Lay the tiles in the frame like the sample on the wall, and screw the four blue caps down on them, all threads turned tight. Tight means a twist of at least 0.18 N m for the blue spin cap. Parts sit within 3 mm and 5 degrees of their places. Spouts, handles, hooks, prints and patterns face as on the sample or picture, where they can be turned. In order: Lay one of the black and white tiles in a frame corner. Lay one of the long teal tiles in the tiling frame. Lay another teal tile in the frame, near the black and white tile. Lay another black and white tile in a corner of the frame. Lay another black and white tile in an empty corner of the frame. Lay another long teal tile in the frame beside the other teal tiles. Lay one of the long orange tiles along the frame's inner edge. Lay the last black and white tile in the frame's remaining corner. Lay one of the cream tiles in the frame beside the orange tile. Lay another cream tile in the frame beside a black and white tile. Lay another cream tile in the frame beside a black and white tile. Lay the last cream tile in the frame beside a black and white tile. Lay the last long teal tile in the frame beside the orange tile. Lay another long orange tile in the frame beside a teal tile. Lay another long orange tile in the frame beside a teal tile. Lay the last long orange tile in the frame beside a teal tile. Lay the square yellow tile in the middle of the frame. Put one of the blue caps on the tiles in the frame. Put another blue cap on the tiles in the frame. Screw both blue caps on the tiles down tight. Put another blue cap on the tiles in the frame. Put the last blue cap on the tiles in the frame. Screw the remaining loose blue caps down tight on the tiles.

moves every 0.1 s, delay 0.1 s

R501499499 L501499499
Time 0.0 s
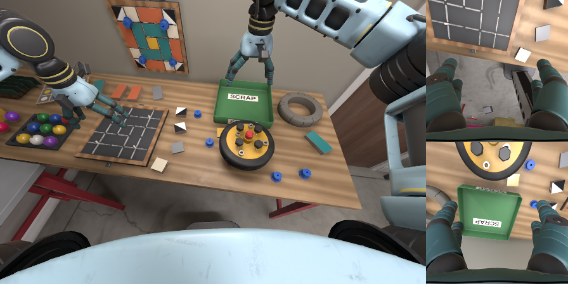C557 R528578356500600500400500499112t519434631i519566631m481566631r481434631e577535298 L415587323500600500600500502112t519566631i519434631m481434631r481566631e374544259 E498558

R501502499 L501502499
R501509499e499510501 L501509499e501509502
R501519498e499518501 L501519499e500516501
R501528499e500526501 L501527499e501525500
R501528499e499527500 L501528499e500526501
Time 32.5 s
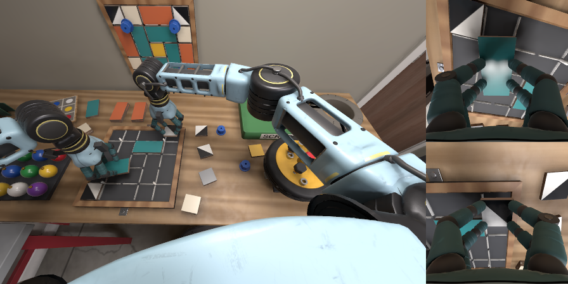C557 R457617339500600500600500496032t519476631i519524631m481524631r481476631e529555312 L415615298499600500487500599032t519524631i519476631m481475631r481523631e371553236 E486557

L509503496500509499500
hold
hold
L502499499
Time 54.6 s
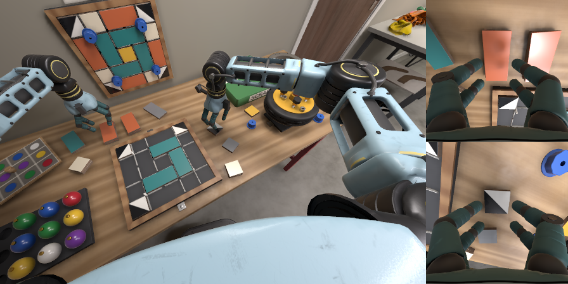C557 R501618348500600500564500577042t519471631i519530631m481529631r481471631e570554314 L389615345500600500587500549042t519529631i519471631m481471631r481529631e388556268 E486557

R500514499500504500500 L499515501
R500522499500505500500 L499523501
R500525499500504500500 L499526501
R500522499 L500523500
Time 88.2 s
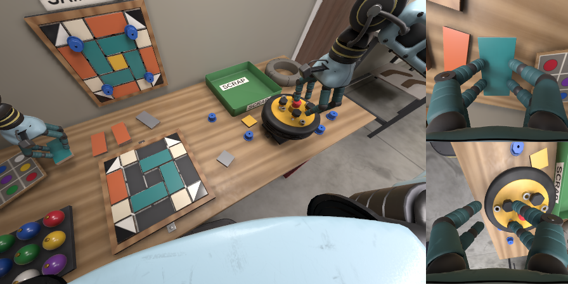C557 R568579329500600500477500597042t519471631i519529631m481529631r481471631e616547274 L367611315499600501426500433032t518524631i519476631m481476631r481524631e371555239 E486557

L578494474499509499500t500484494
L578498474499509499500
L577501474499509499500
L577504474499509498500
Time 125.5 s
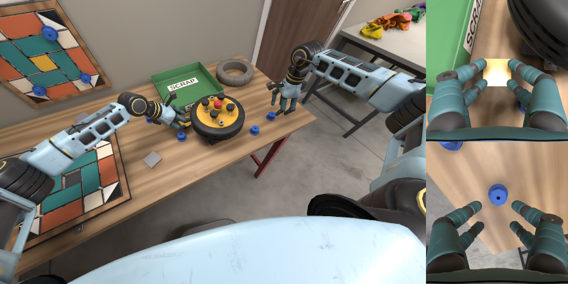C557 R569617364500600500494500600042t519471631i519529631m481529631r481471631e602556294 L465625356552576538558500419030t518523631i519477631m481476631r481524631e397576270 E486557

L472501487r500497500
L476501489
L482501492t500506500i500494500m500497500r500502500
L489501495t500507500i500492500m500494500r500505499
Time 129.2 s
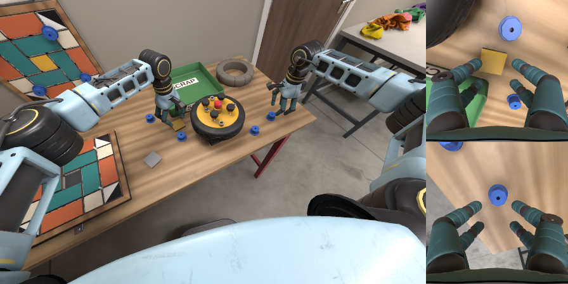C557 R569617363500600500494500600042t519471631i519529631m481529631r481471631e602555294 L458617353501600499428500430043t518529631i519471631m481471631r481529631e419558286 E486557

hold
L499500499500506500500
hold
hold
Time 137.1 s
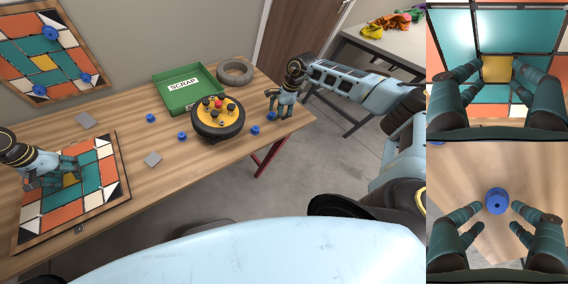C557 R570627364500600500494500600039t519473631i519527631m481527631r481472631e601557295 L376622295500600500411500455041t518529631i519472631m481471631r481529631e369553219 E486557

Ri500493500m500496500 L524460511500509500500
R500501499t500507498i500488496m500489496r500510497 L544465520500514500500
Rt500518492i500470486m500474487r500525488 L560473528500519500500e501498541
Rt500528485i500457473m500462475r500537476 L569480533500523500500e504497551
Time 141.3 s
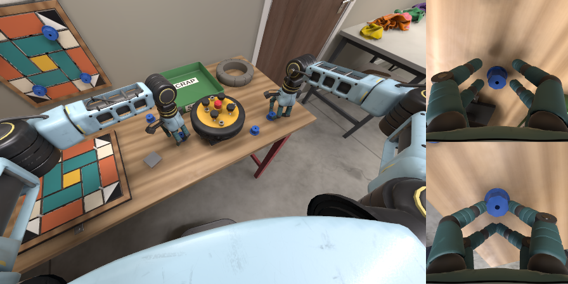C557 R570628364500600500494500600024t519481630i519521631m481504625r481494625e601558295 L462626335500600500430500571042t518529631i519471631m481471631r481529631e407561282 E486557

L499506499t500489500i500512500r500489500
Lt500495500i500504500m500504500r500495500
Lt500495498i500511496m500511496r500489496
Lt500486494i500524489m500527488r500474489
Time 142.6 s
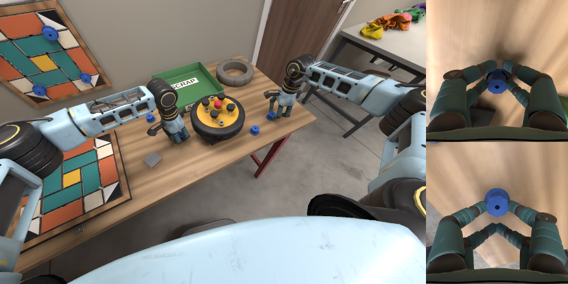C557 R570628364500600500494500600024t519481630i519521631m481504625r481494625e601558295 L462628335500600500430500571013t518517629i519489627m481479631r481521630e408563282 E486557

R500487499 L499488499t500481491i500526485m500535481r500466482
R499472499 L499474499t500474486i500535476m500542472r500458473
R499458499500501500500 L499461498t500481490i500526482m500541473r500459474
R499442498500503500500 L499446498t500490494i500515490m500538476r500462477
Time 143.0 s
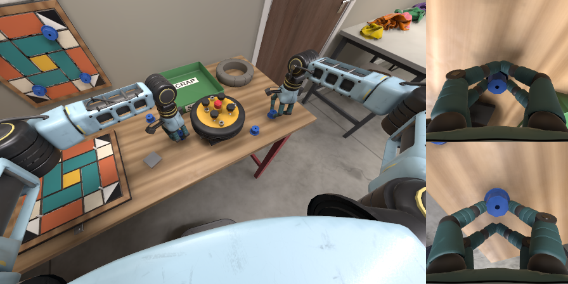C557 R570623364500600500494500600024t519481630i519521631m481504625r481494625e601557295 L462623335500600500430500571000t518508625i519499622m481481630r481520630e407561281 E486557

R499431498500504500500 L499437498t500496498i500506497m500531484r500469484e497471501
R499423498500506499500 L499436499t500502501i500498501m500522490r500478490
R499422499500506499500 L500442499t500508504i500490505m500513496r500487496
R499427499500506500500 L500455499t500514505i500481507m500503499r500497499
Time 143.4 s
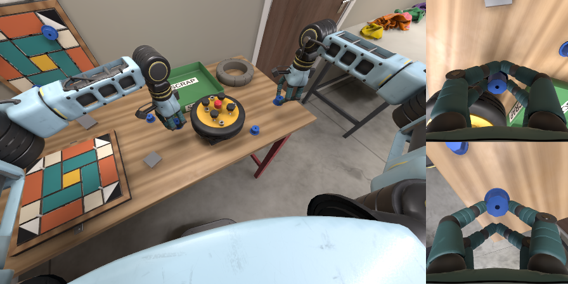C557 R570602364500600500499499600024t519481630i519521631m481504625r481494625e602552294 L462605335500600500430500571000t518510626i519498623m481481630r481520630e406553282 E486557

R499436499499506500500 L500469498t500507503i500489505m500509497r500490497
R499451498499505500500 L499482498t500491496i500511494m500527487r500473488
R499465498 Lt500475487i500532479m500541474r500459475
R499480498 Li500532479m500541474r500459474
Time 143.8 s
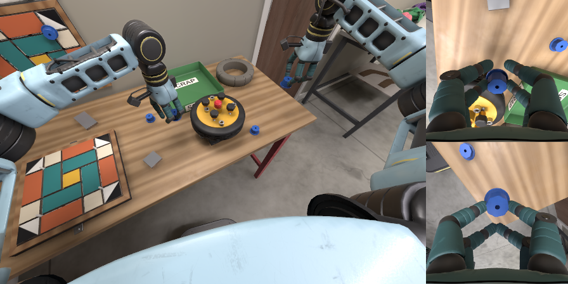C557 R570583364500600500505500600024t519481630i519521631m481504625r481494625e601546296 L462595335500600500430500571006t518514628i519492625m481480630r481520630e407548282 E486557

Lt500487493i500519487r500459474
Lt500493497i500510494m500534481r500465481
Rt500528487i501455469 Lt501499500i500502499m500526488r500473488
Lt500505502i500494503m500518493r500482493
Lt500511504i500485506m500508498r500492498
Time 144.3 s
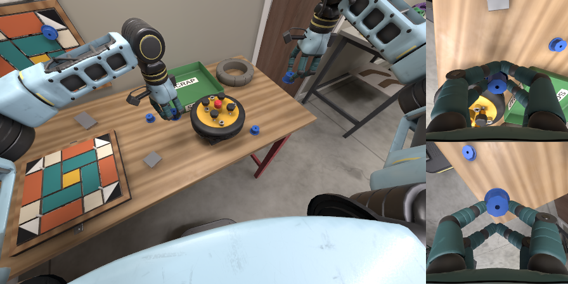C557 R570579364500600500506500600024t519481630i519521631m481504625r481494625e600545296 L462594335500600500430500571000t518509626i519499622m481481630r481520630e407548282 E486557

Lt500514504i500481507m500502499r500498499
Lt501500500i500499500m500518493r500481493
Lt500483492i500522487m500534481r500465481
R498499498 Lt500474486i500534477m500542473r500458473
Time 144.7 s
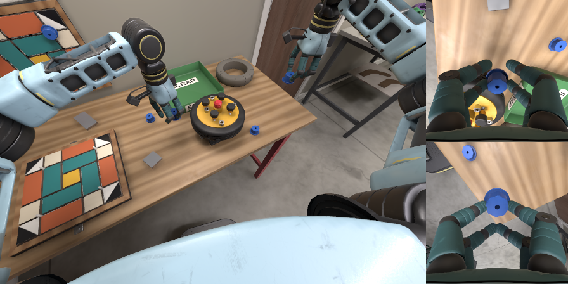C557 R570579364500600500506500600024t519481630i519520631m481504625r481494625e600545297 L462594335500600500430500571020t518521629i519485628m481480630r481521630e407548282 E486557

Lt500481490i500527482r500459474
Lt500490495i500514491m500538477r500462477
Lt500497499i500506498m500531485r500470485
Lt500502502i500497502m500522491r500478491
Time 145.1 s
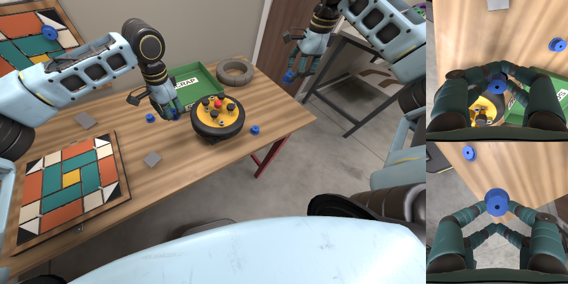C557 R570579364500600500506500600024t519481630i519520631m481504625r481494625e600545297 L462594335500600500430500571000t519509625i519499621m481481630r481520630e407548282 E486557

Lt500508504i500489505m500513496r500487496
Lt500514505i500481507m500503499r500497499
Lt500506502i500491504m500512496r500489496 B500501500
Rt499528487i501455469 Lt500490495i500513493m500529486r500472487 B498508500
Ri501455469 Lt500475487i500533479m500542474r500458474 B495519500
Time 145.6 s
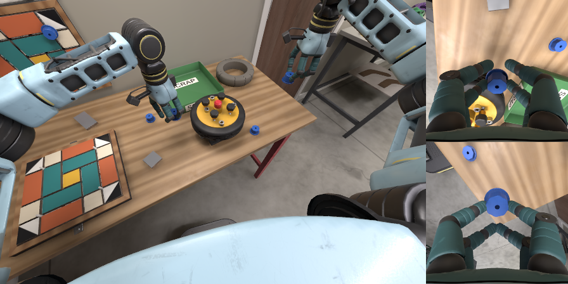C557 R570579364500600500506500600024t519481630i519520631m481504625r481494625e600545297 L462594335500600500430500571018t519520630i519486627m481479631r481521630e407548282 E486557

Ri501455469 Lm500541473 B491532500
Ri501455469 Lt500488493i500518487 B488543500
Ri501455469 Lt500494497i500509494m500534481r500466481 B485553501
Ri501455469 Lt500500501i500501499m500526488r500474488 B484559501
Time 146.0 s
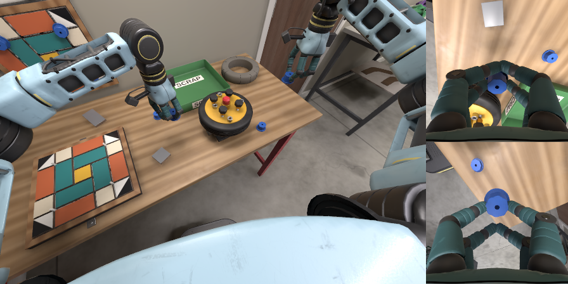C557 R569579364500600499506501600024t518481630i519520631m481504625r481494625e598545296 L461594334500600500430500571000t519509625i519499621m481481630r481520630e404548281 E486557

Ri501455469 Lt500506503i500492504m500517494r500483494 B483562500
R501500500 Lt500512505i500484507m500507498r500493498 B483561500
Lt500514504i500481507m500502499r500498499 B484558500
L501499499t500498499i500502499m500520492r500480492 B486552501
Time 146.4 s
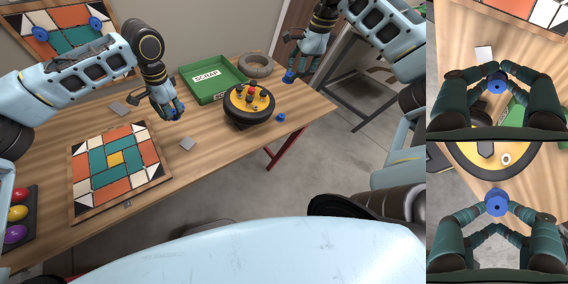C557 R570579364500600500506500600024t518480630i519520631m481504625r481494625e600545297 L462594335500600500430500571005t519514628i519493624m481480631r481521630e407548282 E486557

Lt500481490i500524485m500536480r500464480 B488544501
Lt500474486i500534477m500542473r500458474 B491534500
Lt500482490i500525483 B494522500
Lt500491496i500513492m500537477r500463478 B497509500
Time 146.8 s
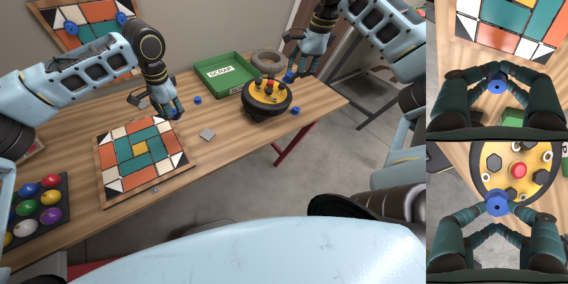C556 R570579365500600500506500600024t518480630i519520631m481504625r481494625e601545297 L463594335500600500430500571000t519509624i519499621m481481630r481520630e408548283 E486557

Lt500497499i500505498m500530484r500470485
Lt500503502i500497502m500521491r500479491
Lt500509504i500488506m500512496r500488496
Lt500515506i500480508m500502500r500498500
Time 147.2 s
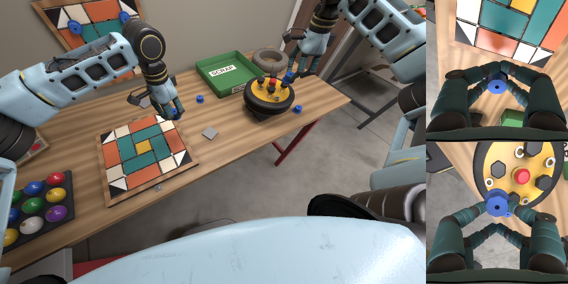C557 R570580364500600500506500600024t518480630i519520631m481504625r481494625e599545297 L462594335500600500430500571000t519510625i519498622m481481630r481520630e406548282 E486557

Lt500507503i500490505m500510497r500491497
Lt500490496i500512494m500527488r500473488
Lt500475486i500533478m500541474r500459475
Lt500476487i500532478m500541473r500459474
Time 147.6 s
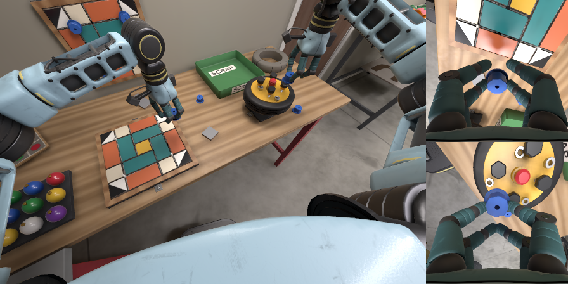C557 R570579364500600500506500600024t518480630i519520631m481504625r481494625e600545297 L462594335500600500430500571015t519518629i519487627m481480631r481521630e407548282 E486557

Lt500487493i500519487
Lt500493497i500510494m500534480r500466481
Lt500500501i500502500m500526488r500473488
Lt500505502i500493503m500518493r500482493
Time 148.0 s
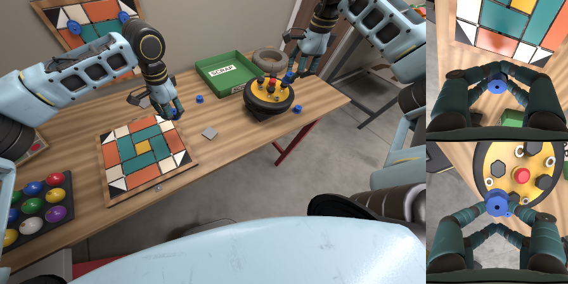C557 R570579364500600500506500600024t518480630i519520631m481504625r481494625e600545297 L462594335500600500430500571000t519509625i519499621m481481630r481520630e407548282 E486557

Lt500511504i500485506m500508497r500492497
Lt500514504i500481507m500502499r500498499
R497499498500499500500 L499500498500498500500t500502501i500497502m500515495r500485495
R493499495500498500500 L497500497500493500500t500485493i500519489m500532484r500468484
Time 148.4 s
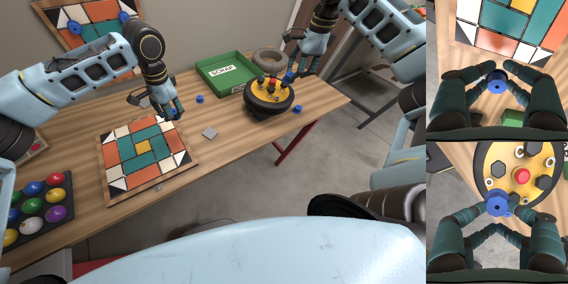C557 R570579364500600500506500600024t518480630i519520631m481504625r481494625e600545297 L462594335500600500430500571019t519521629i519485628m481479630r481521630e407548282 E486557

R484500491500495500500 L494502494500485500500t500474487i500535477m500542473r500458474
R471500486500490500500 L490504491500473500500t500479489i500529480
R457501480500485500500 L486506487500460500500t500489495i500516490m500539475r500461476
R443501474500481500500 L482508484500448500500t500495498i500507496m500532482r500468483
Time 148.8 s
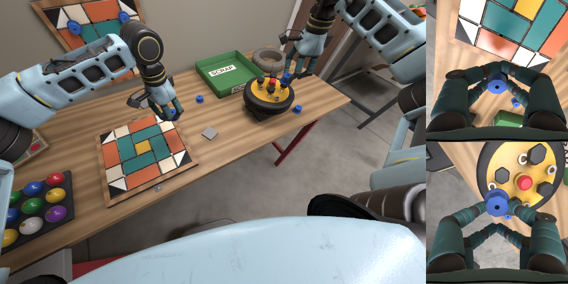C557 R566580363500600500501500600024t518480630i519520631m481504625r481494625e599545297 L461595334500600500421500561000t519509625i519499621m481481630r481520630e405548281 E486557

R434503470500478500500 L479510481500440500500t500501501i500499501m500524489r500476489e478505486
R428506467500476500500 L477511480500436500500t500507503i500491505m500515495r500485495e477504485
R427511467500476500500 L476512480500434500500t500513505i500482507m500505499r500495499e476503483
R428519467500476501500 L477512479500433500500t500511504i500485506m500506498
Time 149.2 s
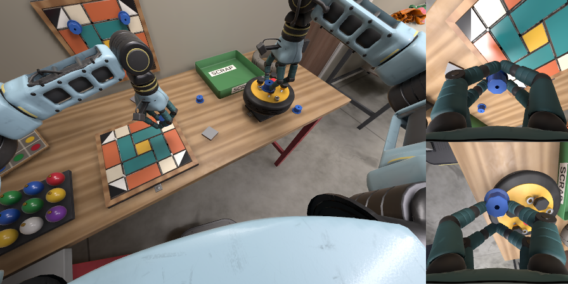C557 R547581355501600500479500598024t518480630i519520631m481504625r481494625e596546300 L455598329500600500400500506000t519511626i519497623m481481630r481520630e398550277 E486557

R429525467500476501500 L477512479499433500500t500495498i500506497m500524490r500476490
R430528467499475501500 L477511479499433500500t500478489i500528482m500538477r500461478
R430530468499475501500e463507520 L477511479499433500500t500475487i500533478m500541473r500458473
R431531468500475501500 L477511479500433500500t500484491i500522484
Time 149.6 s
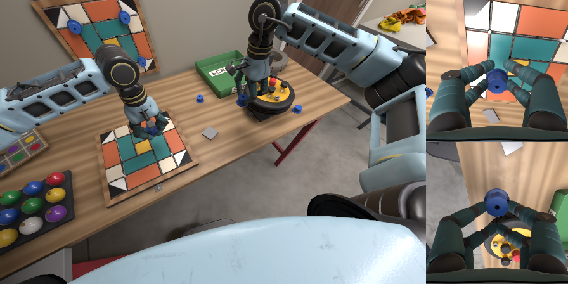C557 R525587346501600500454500589024t518480630i519520631m481504625r481494625e588547306 L448602323500600500421500438001t519512626i519495624m481481630r481520631e391551271 E486557

R431531468500475501500 L477511479500433500500t500492496i500512493m500536479r500464479
R431531468500475501500 L476511479500433500500t500498500i500503499m500528486r500472486e481504476
R430531468500476501500 L476510479500433500500t500504502i500495503m500519492r500480492e482502476
R430531468500476501500 L476509479499433500500t500510504i500487506m500510497r500490497e483500476
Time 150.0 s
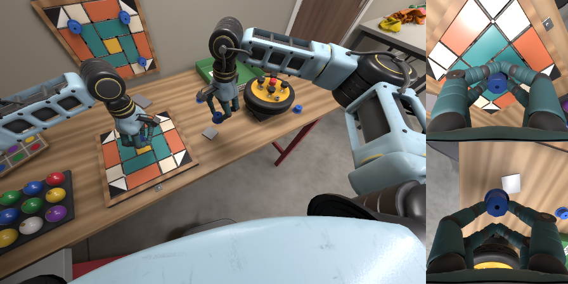C557 R503597337501600500432501574024t518480630i519520631m481504625r481494625e575550312 L441605317500600500482500402000t519509625i519499622m481481630r481520630e385554264 E486557

R430530468500476501500 L477509479499433500500t500514505i500480508m500502500r500498500
R430528468500475501500 L477507479499434500500t500503501i500495502m500515495r500485495
R433526469500476501500 L477508479500434500500t500486494i500518490m500532484r500468484
R440526472500478501500 L477510479500433500500t500474487i500534477m500542473r500458473
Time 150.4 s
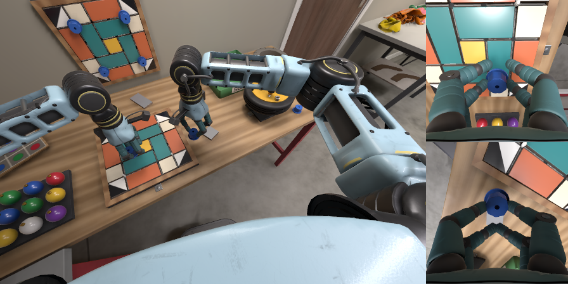C557 R481606328501600500416501554024t518480630i519520631m481504625r481494625e556554316 L433608311500600500552500415020t519520630i519485628m481480631r481521631e379554256 E486557

R451524476501481501500 L478512479500433500500t500479489i500529480
R464519483501485501500 L479513480499433500500t500489494i500516489m500539475r500460475
R477513489501490501500 L481513481499435501500t500495497i500507496m500532482r500468483e491501476
R488507494 L483512483499440501500t500501501i500499501m500524489r500476490
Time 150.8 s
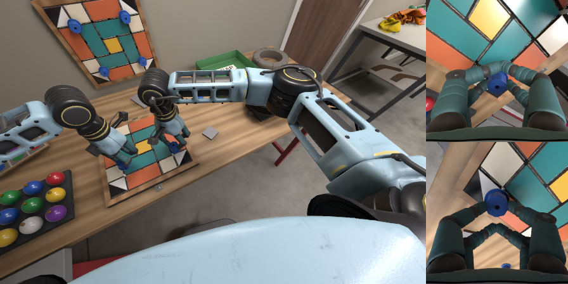C557 R464614321501600500406501534024t518480630i519520631m481504625r481494625e540557315 L426612305501600500596499470000t519509625i519499621m481481630r481520630e375556247 E486557

L486511486500448501500t500507503i500491504m500515494r500485494
R500501499500499501500 L490508490500461500500t500513505i500482507m500505498r500495498
L494505493500474500500t500511504i500485506m500506498
L497502496500485500500t500495498i500506497m500524490r500476490
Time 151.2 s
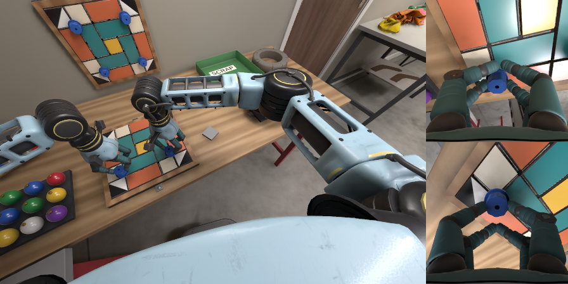C557 R461616319501600500404500530024t518480630i519520631m481504625r481494625e537558314 L420616300500600500596500529006t519515628i519492625m481480631r481521630e372556241 E486557

Lt500478489i500528483m500538478r500462478
Lt500475487i500533478m500541473r500458474
Lt500484491i500522485r500459474
Lt500492496i500512493m500536479r500464479
